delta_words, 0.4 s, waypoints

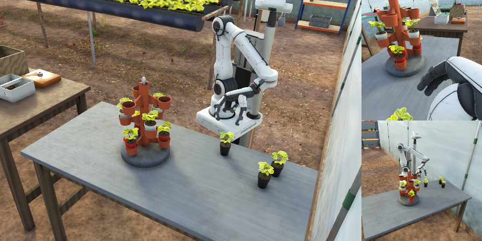R 271 795 1295, -26 79 -56, -92 -2 40, 80, tips 21 16 177, 33 117 178, 9 117 178, -14 57 94, -31 56 84. Base. Camera 967, 2 53 85, 100 -4 0

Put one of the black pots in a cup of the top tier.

R right 11 down 16 near 4 tipaway 1 ccw 1 tipright 1 open 1t500499500i500500500m500500500r500500500l500500500 B500500500
